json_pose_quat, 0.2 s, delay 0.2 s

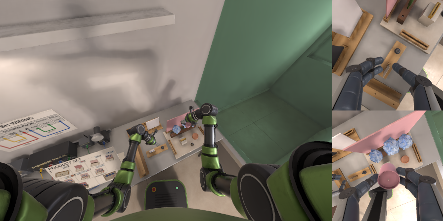R 508 -192 1122, 22 1 -98, 3 -100 -1, 35, tips 0 -26 145, 12 27 146, -12 27 147. L 450 69 956, 22 -18 -96, -67 -74 -2, 19, tips 0 19 145, 12 -17 147, -12 -18 147. Base. Camera 107 -5 1830, 60 -4 -80, -6 -100 0
{"right": {"position": [0.508, -0.192, 1.122], "rotation": [0.004, -0.994, -0.013, -0.108], "gripper": 0.035, "thumb": [0.000, -0.026, 0.145], "index": [0.012, 0.027, 0.146], "middle": [-0.012, 0.027, 0.147]}, "left": {"position": [0.450, 0.069, 0.956], "rotation": [0.042, 0.922, -0.359, 0.137], "gripper": 0.019, "thumb": [0.000, 0.019, 0.145], "index": [0.012, -0.017, 0.147], "middle": [-0.012, -0.018, 0.147]}, "base": [0.000, 0.000, 0.000]}

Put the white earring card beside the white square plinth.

{"right": {"position": [0.508, -0.193, 1.122], "gripper": 0.021, "thumb": [0.000, -0.008, 0.138], "index": [0.012, 0.011, 0.142], "middle": [-0.012, 0.010, 0.142]}, "left": {"position": [0.418, 0.107, 0.910], "rotation": [0.067, 0.839, -0.504, 0.192], "thumb": [0.000, 0.018, 0.145], "middle": [-0.012, -0.017, 0.147]}}
